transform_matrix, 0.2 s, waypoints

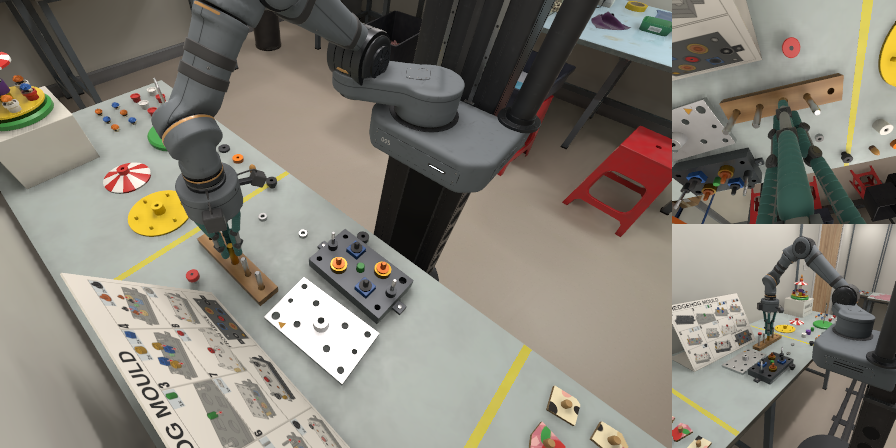R 532 -128 69, 1 0 -100, 49 -87 1, 15. Base. Camera 694 293 657, -48 -41 -78, -67 74 3
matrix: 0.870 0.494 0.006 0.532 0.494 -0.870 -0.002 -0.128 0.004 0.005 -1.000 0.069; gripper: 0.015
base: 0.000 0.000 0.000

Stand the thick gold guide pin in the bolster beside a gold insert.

matrix: 0.870 0.493 0.005 0.532 0.494 -0.870 -0.002 -0.128 0.004 0.005 -1.000 0.073; gripper: 0.000
